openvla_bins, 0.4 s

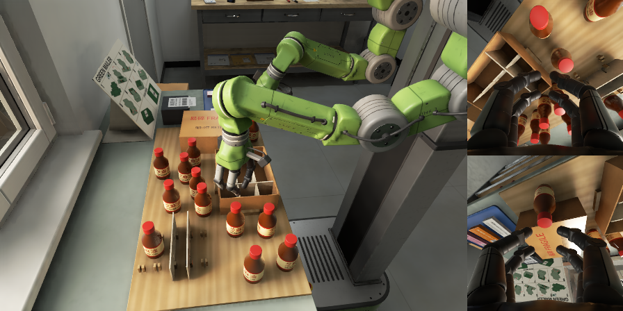R 62 -174 1026, -46 61 64, -22 62 -75, 38, tips 18 -27 146, 18 27 146, -18 27 146, -18 -27 146. L 4 76 734, 0 76 65, -60 52 -61, 13, tips 19 14 147, 18 -15 147, -18 -14 146, -18 14 146. Base. Camera 1454, 1 -77 -64

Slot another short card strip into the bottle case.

128 128 128 128 128 128 77 128 128 128 128 128 128 128 128 128 128 128 128 77 170 84 128 200 188 26 128 128 128 128 128 128 128 128 128 128 128 128 128 128 128
